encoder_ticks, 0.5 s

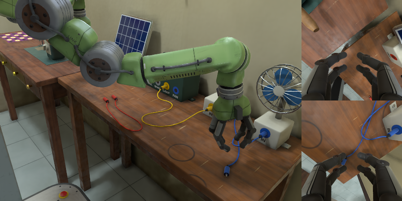R joints 46 0 36 67 143 113 131, 418 -542 80, 13 -13 -98, 83 -53 18, 27, tips 19 -21 147, 18 22 147, -18 21 146, -18 -21 147. L joints 23 -27 78 53 136 125 -106, 447 354 135, 6 2 -100, 78 -63 3, 24, tips 18 20 147, 18 -20 147, -18 -20 147, -18 20 146. Torso joints 750. Base. Camera -147 -829 522, 59 66 -47, 76 -66 2
2568,2049,2458,2810,3678,3329,3534,27,19,-21,147,18,22,147,-18,21,146,-18,-21,147,2313,1741,2937,2647,3600,3467,846,24,18,20,147,18,-20,147,-18,-20,147,-18,20,146,750,0,0,2048

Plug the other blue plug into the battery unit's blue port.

2593,2165,2388,2695,3663,3403,3772,26,19,-21,147,18,22,147,-18,22,147,-18,-21,147,2314,1740,2937,2648,3601,3466,845,24,18,20,147,18,-20,147,-18,-20,147,-18,20,147,750,0,0,2048
